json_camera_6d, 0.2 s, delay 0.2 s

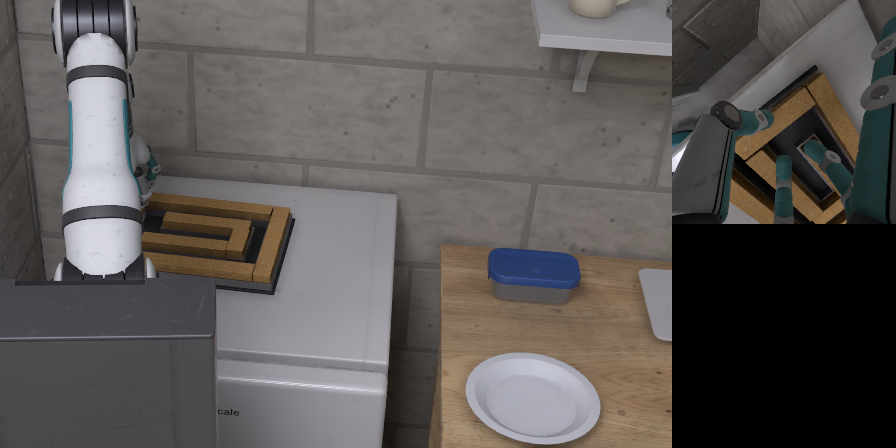R -376 -55 2006, -3 65 76, 99 11 -6, 44, tips 0 -30 147, 112 -36 130, 18 25 147, -18 24 147, -112 -36 130. Base. Camera 2016, 5 -83 -55
{"arm": {"position": [-0.376, -0.055, 2.006], "rotation": [0.127, -0.749, 0.650, 0.992, 0.114, -0.062], "gripper": 0.044, "thumb": [0.000, -0.030, 0.147], "index": [0.112, -0.036, 0.130], "middle": [0.018, 0.025, 0.147], "ring": [-0.018, 0.024, 0.147], "little": [-0.112, -0.036, 0.130]}, "base": [0.000, 0.000, 0.000]}

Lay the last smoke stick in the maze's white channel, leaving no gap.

{"arm": {"position": [-0.373, -0.103, 1.975], "rotation": [0.154, -0.846, 0.510, 0.983, 0.185, 0.012], "gripper": 0.044, "thumb": [0.000, -0.030, 0.147], "index": [0.113, -0.037, 0.130], "middle": [0.018, 0.024, 0.146], "ring": [-0.018, 0.024, 0.147], "little": [-0.113, -0.036, 0.129]}, "base": [0.000, 0.000, 0.000]}
